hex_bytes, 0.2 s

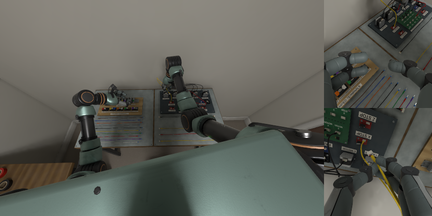R 40 606 511, -9 99 6, -93 -6 -37, 0, tips 0 -7 147, 12 4 149, -12 1 147. L -211 544 391, 55 67 50, 68 0 -74, 29, tips 0 24 130, 12 -23 130, -12 -23 130. Base. Camera 812, 0 86 51, 100 0 0

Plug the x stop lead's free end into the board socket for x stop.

87F6B788079672891BFFF8008008008008008008008008007FB7FA7FE800800800C45800800800800800800800800800800800800
